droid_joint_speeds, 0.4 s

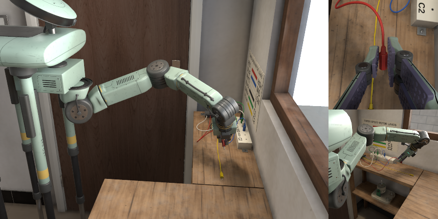R joints -26 111 103 76 -87 -108 35, 823 23 107, 3 59 -80, 98 14 14, 12. Torso joints 589. Base. Camera 777 -1150 769, -15 89 -42, 99 17 1

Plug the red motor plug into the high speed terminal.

[-0.01, 0.08, 0.28, 0.13, 0.52, 0.11, 0.14, 1.00, 0.000, 0.000, 0.000, 0.000]
